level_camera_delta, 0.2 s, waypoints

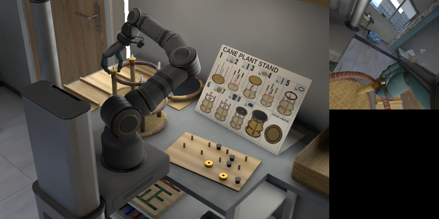R -188 758 1469, 1 100 1, -96 1 -27, 22, tips 12 19 104, 18 54 105, 4 53 105. Base. Camera 1005, 0 53 84, 100 -1 0

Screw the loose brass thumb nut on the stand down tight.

R500500500500580501485t503510498i500493498m500497499
